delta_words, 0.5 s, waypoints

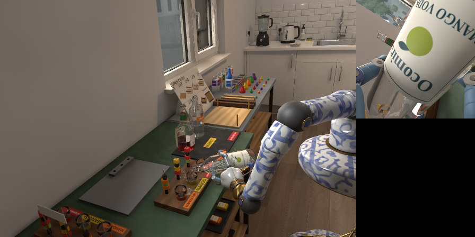R 125 626 941, -23 -1 97, 3 100 2, 76, tips 0 -52 148, 31 31 146, -33 28 148. Base. Camera 707, -4 39 92, 100 9 0

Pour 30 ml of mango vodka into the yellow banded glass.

R up 1 tipaway 0 close 15t500525496i491476496m508478497
